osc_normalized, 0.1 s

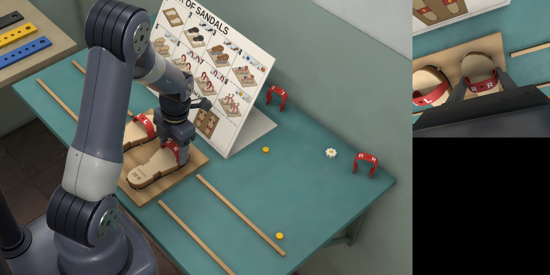R 387 139 43, -9 0 -100, 1 -100 0, 67. Base. Camera -180 -645 1176, 44 50 -75, 76 -65 0

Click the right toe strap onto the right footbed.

[0.002, 0.002, 0.000, 0.000, 0.000, 0.000, -0.49, 0.000, 0.000, 0.000]
